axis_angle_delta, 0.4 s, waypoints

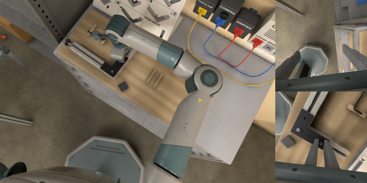R 616 -66 918, 0 0 -100, 100 -6 0, 16. L 421 332 1040, 0 0 -100, 91 -42 0, 128. Base. Camera 240 -182 1867, 24 2 -97, 15 -99 1

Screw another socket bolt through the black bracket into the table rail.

right position: -0.1 0.0 0.0; rotation: 0.00 0.01 1.00 13.8
base: 0.0 0.0 0.0
